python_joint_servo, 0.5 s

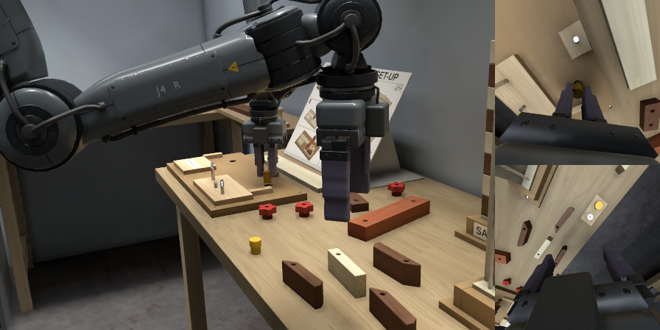R joints 12 -4 -27 97 6 -110 22, 451 -49 999, 0 0 -100, 0 -100 0, 94. L joints 15 89 -90 110 -16 -20 12, 117 490 855, 0 0 -100, 99 12 0, 21. Torso joints 755. Base. Camera 610 -675 1222, -41 87 -27, 91 41 -6
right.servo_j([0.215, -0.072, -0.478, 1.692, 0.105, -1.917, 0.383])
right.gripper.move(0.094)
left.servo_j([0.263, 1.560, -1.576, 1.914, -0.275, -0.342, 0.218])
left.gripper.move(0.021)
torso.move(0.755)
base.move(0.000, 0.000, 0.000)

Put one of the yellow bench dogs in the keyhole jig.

left.servo_j([0.260, 1.548, -1.575, 1.903, -0.273, -0.343, 0.138])
left.gripper.move(0.000)
